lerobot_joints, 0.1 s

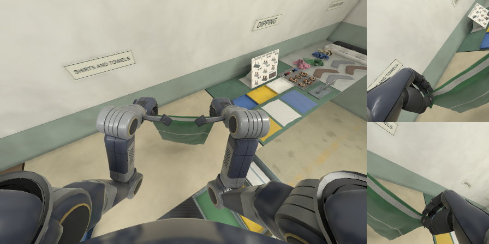R joints -37 23 20 135 -18 -104 -1, 428 -125 1277, 24 1 -97, 97 5 24, 1, tips 18 40 123, 21 56 126, 4 55 125, -13 50 122, -28 52 109. L joints -2 24 -18 134 -7 -108 13, 428 124 1280, 24 -2 -97, -97 6 -24, 2, tips 16 -42 122, 21 -59 125, 4 -59 125, -12 -54 122, -27 -57 109. Torso joints 833. Base. Head 0 54. Camera 108 2 1684, 58 0 -82, 0 -100 0
{"right_j1.pos": -36.9, "right_j2.pos": 23.0, "right_j3.pos": 19.9, "right_j4.pos": 134.7, "right_j5.pos": -17.7, "right_j6.pos": -104.2, "right_j7.pos": -0.7, "right_grip.pos": 1, "right_thumb_x.pos": 17.7, "right_thumb_y.pos": 39.9, "right_thumb_z.pos": 123.4, "right_index_x.pos": 21.3, "right_index_y.pos": 56.3, "right_index_z.pos": 125.6, "right_middle_x.pos": 3.9, "right_middle_y.pos": 55.4, "right_middle_z.pos": 124.7, "right_ring_x.pos": -12.5, "right_ring_y.pos": 50.0, "right_ring_z.pos": 121.9, "right_little_x.pos": -27.9, "right_little_y.pos": 52.3, "right_little_z.pos": 109.1, "left_j1.pos": -2.0, "left_j2.pos": 24.2, "left_j3.pos": -18.1, "left_j4.pos": 134.4, "left_j5.pos": -7.3, "left_j6.pos": -108.3, "left_j7.pos": 12.9, "left_grip.pos": 2, "left_thumb_x.pos": 15.8, "left_thumb_y.pos": -42.5, "left_thumb_z.pos": 121.8, "left_index_x.pos": 20.8, "left_index_y.pos": -58.8, "left_index_z.pos": 124.8, "left_middle_x.pos": 4.4, "left_middle_y.pos": -59.2, "left_middle_z.pos": 124.6, "left_ring_x.pos": -12.2, "left_ring_y.pos": -54.2, "left_ring_z.pos": 122.0, "left_little_x.pos": -27.2, "left_little_y.pos": -56.6, "left_little_z.pos": 108.8, "t1.pos": 833.3, "forward.pos": 0.0, "left.pos": 0.0, "turn_left.pos": 0.0, "pan.pos": 0.0, "tilt.pos": 54.4}

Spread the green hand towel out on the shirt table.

{"right_j1.pos": -36.7, "right_j2.pos": 23.0, "right_j3.pos": 20.1, "right_j4.pos": 134.7, "right_j5.pos": -17.5, "right_j6.pos": -104.1, "right_j7.pos": -0.9, "right_grip.pos": 0, "right_thumb_x.pos": 16.7, "right_thumb_y.pos": 54.4, "right_thumb_z.pos": 117.2, "right_index_x.pos": 20.0, "right_index_y.pos": 45.3, "right_index_z.pos": 121.2, "right_middle_x.pos": 4.2, "right_middle_y.pos": 51.3, "right_middle_z.pos": 122.7, "right_ring_x.pos": -12.6, "right_ring_y.pos": 49.9, "right_ring_z.pos": 122.0, "right_little_x.pos": -27.9, "right_little_y.pos": 52.3, "right_little_z.pos": 109.1, "left_j1.pos": -2.2, "left_j2.pos": 24.3, "left_j3.pos": -18.2, "left_j4.pos": 134.3, "left_j5.pos": -7.5, "left_j6.pos": -108.2, "left_j7.pos": 13.0, "left_grip.pos": 0, "left_thumb_x.pos": 16.7, "left_thumb_y.pos": -52.7, "left_thumb_z.pos": 117.8, "left_index_x.pos": 20.1, "left_index_y.pos": -50.3, "left_index_z.pos": 121.5, "left_middle_x.pos": 4.2, "left_middle_y.pos": -55.3, "left_middle_z.pos": 123.0, "left_ring_x.pos": -12.2, "left_ring_y.pos": -55.0, "left_ring_z.pos": 122.0, "left_little_x.pos": -27.1, "left_little_y.pos": -56.6, "left_little_z.pos": 108.9, "t1.pos": 833.3, "forward.pos": -51.9, "left.pos": 4.4, "turn_left.pos": 6.5, "pan.pos": 0.1, "tilt.pos": 54.4}
